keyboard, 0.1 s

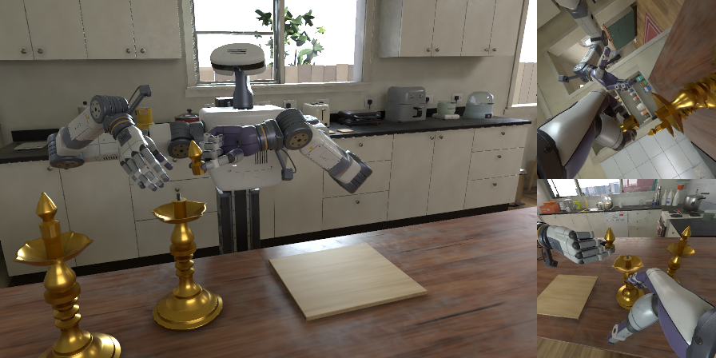R -248 236 862, 63 77 8, 13 0 -99, 96, tips 15 -12 123, 21 106 124, 4 106 125, -13 107 122, -28 104 102. L -143 191 749, -60 18 -78, 78 -8 -62, 11, tips 16 -29 124, 15 -64 125, 7 -45 62, -11 -43 56, -22 -42 51. Base. Camera 505, 0 29 96, 100 2 0

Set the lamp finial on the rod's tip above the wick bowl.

L> a8 f5 s9 k3 e1 j2 x11
